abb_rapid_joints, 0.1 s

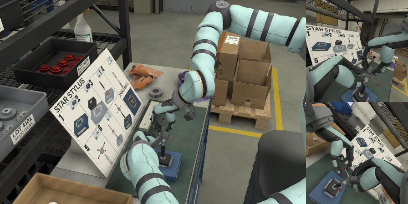R joints 96 35 -91 110 84 -96 137, 456 -12 1047, 0 0 -100, 100 -10 0, 14, tips 11 25 104, 20 51 105, 5 53 105. L joints 57 50 -65 94 126 -34 23, 468 23 1031, -40 -72 -57, -87 49 0, 7, tips 12 -25 105, 13 -53 106, 5 -37 62. Torso joints 340. Base. Camera 284 649 1649, 24 -77 -59, -96 -28 -2
T_ROB_R: MoveAbsJ [95.7,35.2,-91.3,109.9,84.1,-96.0,136.8], vmax, fine, tool0;
T_ROB_R: g_MoveTo 14.4;
T_ROB_R: Set_thumb [11.3,25.2,104.4];
T_ROB_R: Set_index [19.7,51.4,104.9];
T_ROB_R: Set_middle [4.5,52.9,104.8];
T_ROB_L: MoveAbsJ [57.1,50.2,-64.7,94.5,126.1,-33.5,22.6], vmax, fine, tool0;
T_ROB_L: g_MoveTo 7.1;
T_ROB_L: Set_thumb [12.4,-25.4,104.6];
T_ROB_L: Set_index [12.7,-53.2,105.5];
T_ROB_L: Set_middle [5.4,-37.1,62.3];
Set_torso [339.7];
Set_base [0.0,0.0,0.0];

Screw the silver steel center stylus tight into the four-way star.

T_ROB_R: MoveAbsJ [94.2,37.0,-90.1,111.0,81.1,-92.8,130.2], vmax, fine, tool0;
T_ROB_R: g_MoveTo 15.9;
T_ROB_R: Set_thumb [12.3,25.0,104.4];
T_ROB_R: Set_index [19.8,53.3,104.9];
T_ROB_R: Set_middle [5.0,53.8,104.8];
T_ROB_L: MoveAbsJ [57.1,50.2,-64.7,94.4,126.0,-33.5,22.7], vmax, fine, tool0;
T_ROB_L: g_MoveTo 7.4;
T_ROB_L: Set_thumb [12.3,-25.2,104.7];
T_ROB_L: Set_index [12.5,-53.4,105.4];
T_ROB_L: Set_middle [5.4,-37.0,61.8];
Set_base [0.1,0.2,0.0];
